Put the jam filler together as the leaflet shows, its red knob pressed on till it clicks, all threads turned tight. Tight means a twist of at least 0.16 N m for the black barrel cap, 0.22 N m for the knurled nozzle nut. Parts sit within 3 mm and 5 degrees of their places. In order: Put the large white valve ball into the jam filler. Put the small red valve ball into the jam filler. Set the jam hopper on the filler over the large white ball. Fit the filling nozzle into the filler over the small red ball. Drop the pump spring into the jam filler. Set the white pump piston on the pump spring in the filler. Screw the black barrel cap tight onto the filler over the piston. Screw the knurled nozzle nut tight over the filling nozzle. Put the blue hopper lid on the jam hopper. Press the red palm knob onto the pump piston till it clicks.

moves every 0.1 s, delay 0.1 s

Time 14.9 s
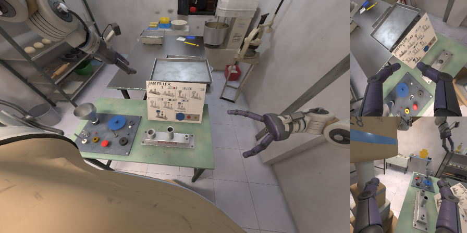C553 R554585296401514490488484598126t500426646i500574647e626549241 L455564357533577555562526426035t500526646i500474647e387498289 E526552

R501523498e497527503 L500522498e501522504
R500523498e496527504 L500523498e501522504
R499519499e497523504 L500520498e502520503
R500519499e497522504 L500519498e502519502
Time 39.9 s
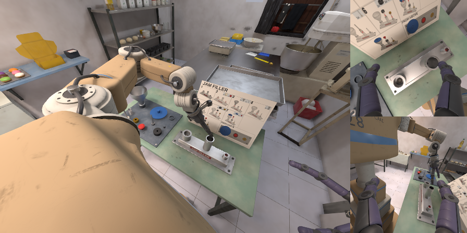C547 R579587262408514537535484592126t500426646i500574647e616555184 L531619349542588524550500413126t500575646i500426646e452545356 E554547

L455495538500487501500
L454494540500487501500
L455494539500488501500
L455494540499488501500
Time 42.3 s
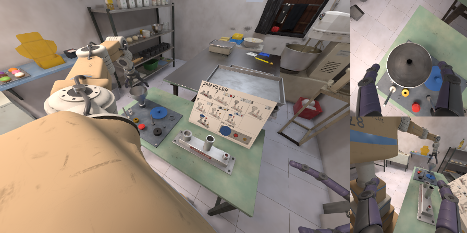C547 R579587262408514537535484592126t500426646i500574647e617555183 L432616428497593535600500509126t500575646i500426646e432543350 E554547

hold
hold
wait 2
L501498497
hold
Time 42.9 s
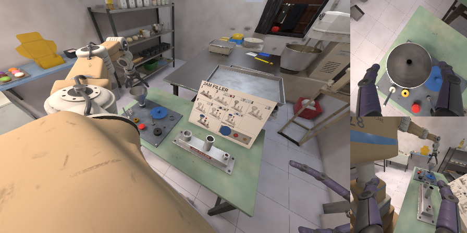C547 R579587262408514537535484592126t500426646i500574647e617555184 L433616428496593536600500509126t500575646i500426646e432543350 E554547

hold
L500498497
hold
hold
Lt500504498i500496498
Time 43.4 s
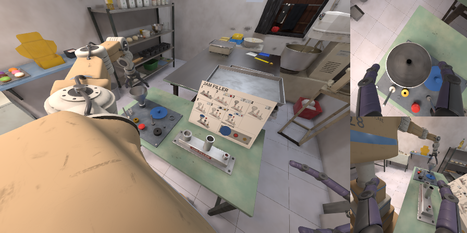C547 R579587262408514537535484592126t500426646i500574647e617555184 L433616428496593536600500509126t500575646i500426646e432543350 E554547

Lt500513492i500486493
Lt500522485i500477486
Lt500522483i500476484
hold
Li500491493
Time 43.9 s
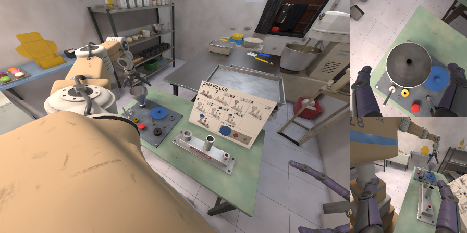C547 R579587262408514537535484592126t500426646i500574647e617555184 L433616428496593536600500509126t500598630i500404633e432543350 E554547

hold
hold
L500504497t500494506i500506504
L500511496500499499500t500488510i500513508
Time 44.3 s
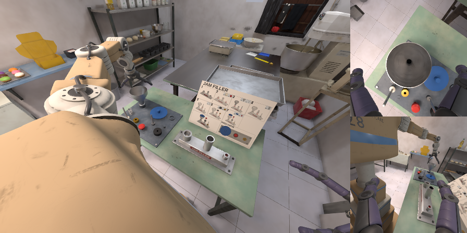C547 R579587262408514537535484592126t500426646i500574647e617555184 L433616428496593536600500509126t500601627i500398629e432543350 E554547

L500516497t500488510
L500516497t500487509i500511507
L500513497t500495504i500509506
L500509497t500496503i500506504
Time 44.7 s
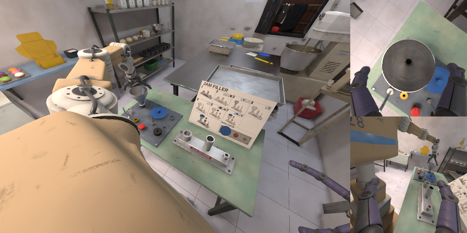C547 R579587262408514537535484592126t500426646i500574647e617555184 L433623427497594535599500510126t500587638i500411637e432545349 E554547

L500504498t500501500i500502501
Lt500495502i500507503
Lt500499501i500503502
Lt500495502i500509504
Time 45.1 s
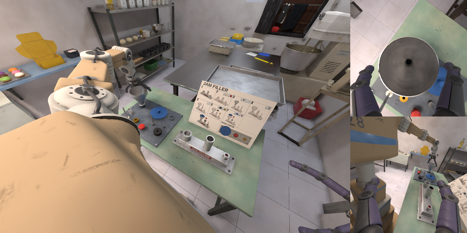C547 R579587262408514537535484592126t500426646i500574647e617555184 L433626427497593535599499510126t500584640i500418641e432546350 E554547

Lt500498502i500501501
Lt500496503i500502502
hold
Lt500496503i500502502
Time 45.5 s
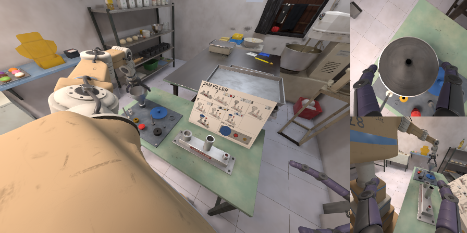C547 R579587262408514537535484592126t500426646i500574647e617555184 L433625427497593535599499510126t500580643i500421643e432546350 E554547

Lt500495503i500505503
Lt500495502i500506502
Lt500495501i500506502
Li500505501
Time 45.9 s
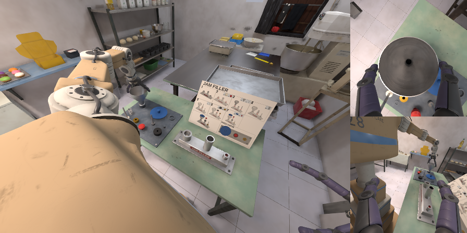C547 R579587262408514537535484592126t500426646i500574647e617555184 L433625427497593535599499510126t500574646i500427646e432546350 E554547

Lt500498500i500506500
Lt500497500i500501500
Li500501500
Lt500493503i500511504
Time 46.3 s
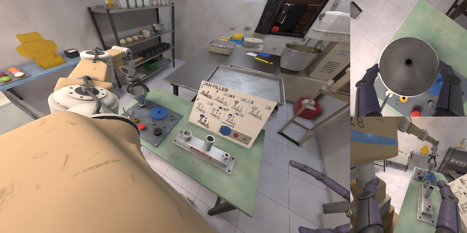C547 R579587262408514537535484592126t500426646i500574647e617555184 L433626427497593535599499510126t500571646i500428646e432546350 E554547

L500498497t500487504i500524506
Lt500482505i500532506
Lt500482504i500530505
Lt500481504i500529504
hold
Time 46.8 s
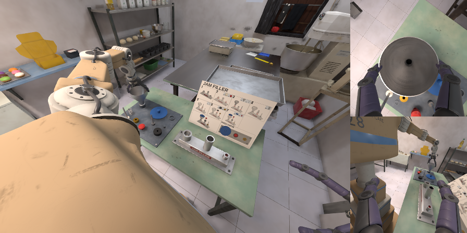C547 R579587262408514537535484592126t500426646i500574647e617555184 L433625427497593535599499510122t500570647i500431647e432546350 E554547

hold
L500486498
L501473497
L505463493501503500500
L512460488502506500500
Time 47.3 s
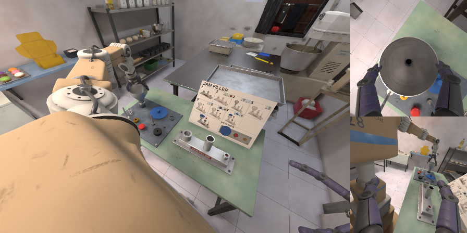C547 R579587262408514537535484592126t500426646i500574647e617555183 L433619427497593535600500510122t500570647i500431647e429543348 E554547

L523468480503509500500
L535481473504510500500
L544493468505512499500
L550500464505513498500
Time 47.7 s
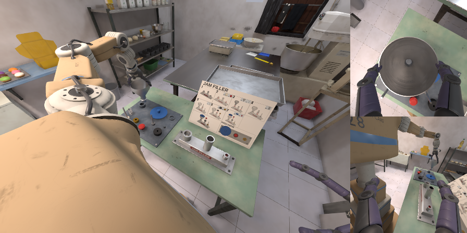C547 R580587262408514537535484592126t500426646i500574647e617555184 L445608419502591541600500496122t500570647i500431647e419539342 E554547

L552503462505514498500
L552504463505514498500
L553503463504513498500
L552502464502512498500
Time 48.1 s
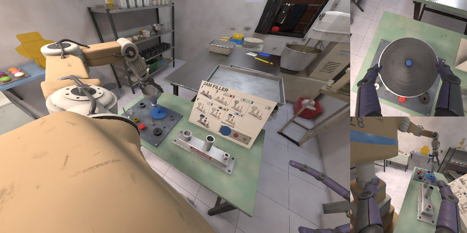C547 R579587262408514537535484592126t500426646i500574647e617555184 L468610404512588547597500476122t500570647i500431647e417538341 E554547

L554499462500510499500
L550496463498507500500
L537494471497503500500
L524493477496500500500
